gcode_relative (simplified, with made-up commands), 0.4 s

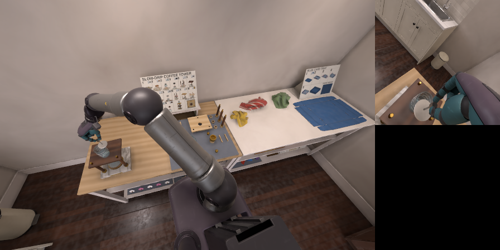R 489 483 339, 1 0 -100, -14 99 -1, 1, tips 15 35 125, 16 59 126, 7 44 67, -10 41 59, -21 41 53. Base. Camera 13 133 919, 57 -19 -80, -32 -95 0

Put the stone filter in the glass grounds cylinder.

G91 G1 X-0.5 Y20.5 Z-12.6 A0.4 B-0.2 C1.0 S0.0
